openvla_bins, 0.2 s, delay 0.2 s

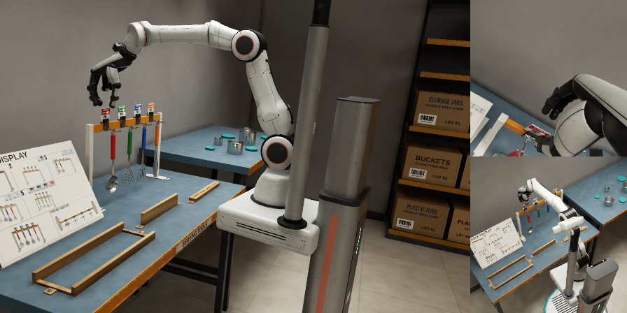R -494 -208 1510, -10 97 22, -92 -17 35, 45, tips 21 33 177, 33 99 178, 9 99 178, -14 57 91, -31 56 80. Base. Camera 595, 10 -97 -23

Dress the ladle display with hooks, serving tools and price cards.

161 139 118 128 128 128 85 128 128 128 128 128 128 128 128 128 128 128 129 128 128 129 128 128 128
